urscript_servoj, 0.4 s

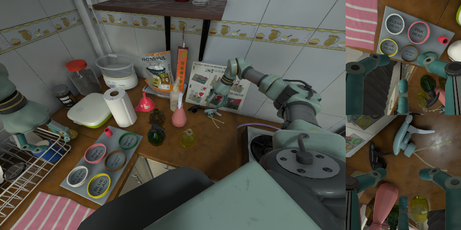R joints 54 66 -55 72 -120 98 -11, 492 -508 128, 9 24 -97, -95 32 -1, 63, tips 0 -41 147, 34 19 146, -33 19 146. L joints 102 43 -93 108 -117 112 32, 472 200 299, 0 0 -100, 100 4 0, 54, tips 0 35 146, 30 -17 147, -30 -17 147. Torso joints 499. Base. Head -27 49. Camera 96 -38 672, 58 -30 -75, -46 -89 0
servoj([0.9485, 1.1559, -0.9599, 1.2486, -2.0871, 1.7141, -0.1992]) # right
rq_move(142) # right
set_thumb([0.000, -0.041, 0.147]) # right
set_index([0.034, 0.019, 0.146]) # right
set_middle([-0.033, 0.019, 0.146]) # right
servoj([1.7811, 0.7456, -1.6286, 1.8884, -2.0361, 1.9471, 0.5501]) # left
rq_move(158) # left
set_thumb([0.000, 0.035, 0.146]) # left
set_index([0.030, -0.017, 0.147]) # left
set_middle([-0.030, -0.017, 0.147]) # left
set_torso([0.499])
set_base([0.000, 0.000, 0.0000])
set_head([-0.4787, 0.8503])

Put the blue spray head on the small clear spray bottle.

servoj([0.9896, 1.0923, -1.0326, 1.1487, -2.2316, 1.6927, -0.1905]) # right
rq_move(133) # right
set_thumb([0.000, -0.042, 0.146]) # right
set_index([0.037, 0.021, 0.146]) # right
set_middle([-0.036, 0.021, 0.147]) # right
servoj([1.7815, 0.7466, -1.6279, 1.8912, -2.0358, 1.9474, 0.5517]) # left
rq_move(157) # left
set_index([0.030, -0.018, 0.147]) # left
set_middle([-0.030, -0.018, 0.147]) # left
set_base([0.000, 0.000, 0.0005])
set_head([-0.4758, 0.8503])
